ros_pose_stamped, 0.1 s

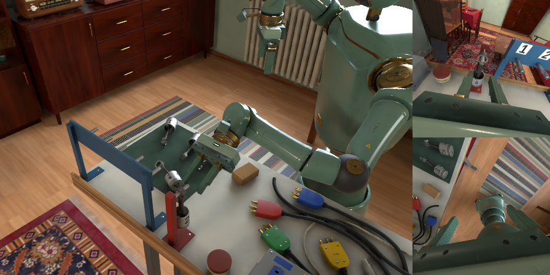R 405 56 1140, 0 0 -100, 0 -100 0, 110. L 634 467 1019, 58 69 -42, 76 -65 -1, 35. Camera 648 1024 1606, -6 -78 -62, -100 5 3
right_pose: {position: {x: 0.4052, y: 0.0557, z: 1.1397}, orientation: {x: -1.000, y: 0.001, z: 0.000, w: 0.002}}
right_gripper: {position: 0.1100}
left_pose: {position: {x: 0.6343, y: 0.4665, z: 1.0193}, orientation: {x: -0.767, y: -0.351, z: -0.486, w: 0.229}}
left_gripper: {position: 0.0347}

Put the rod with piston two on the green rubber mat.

right_pose: {position: {x: 0.4055, y: 0.0559, z: 1.1395}, orientation: {x: -1.000, y: 0.001, z: 0.000, w: 0.002}}
left_pose: {position: {x: 0.6496, y: 0.4875, z: 1.0054}, orientation: {x: -0.767, y: -0.351, z: -0.487, w: 0.228}}
